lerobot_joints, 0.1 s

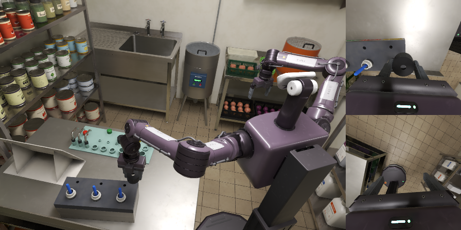R joints -35 144 46 99 -79 40 139, 483 -240 354, 0 0 -100, 0 -100 0, 110. L joints 44 135 -62 111 -70 26 51, 188 594 246, 0 -1 -100, -47 -88 1, 55. Torso joints 750. Base. Camera -438 667 1109, 72 -28 -63, -31 -95 6
{"right_j1.pos": -34.8, "right_j2.pos": 143.7, "right_j3.pos": 46.4, "right_j4.pos": 98.8, "right_j5.pos": -79.2, "right_j6.pos": 40.4, "right_j7.pos": 139.4, "right_grip.pos": 100, "left_j1.pos": 43.5, "left_j2.pos": 134.8, "left_j3.pos": -61.9, "left_j4.pos": 110.8, "left_j5.pos": -70.3, "left_j6.pos": 26.0, "left_j7.pos": 50.8, "left_grip.pos": 50, "t1.pos": 749.9, "forward.pos": 0.0, "left.pos": 0.0, "turn_left.pos": 0.0}

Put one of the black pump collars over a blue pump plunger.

{"right_j1.pos": -34.8, "right_j2.pos": 143.7, "right_j3.pos": 46.4, "right_j4.pos": 98.8, "right_j5.pos": -79.2, "right_j6.pos": 40.4, "right_j7.pos": 139.5, "right_grip.pos": 100, "left_j1.pos": 39.7, "left_j2.pos": 135.5, "left_j3.pos": -62.0, "left_j4.pos": 102.7, "left_j5.pos": -70.3, "left_j6.pos": 29.8, "left_j7.pos": 41.6, "left_grip.pos": 46, "t1.pos": 750.1, "forward.pos": 0.2, "left.pos": -0.1, "turn_left.pos": 0.0}
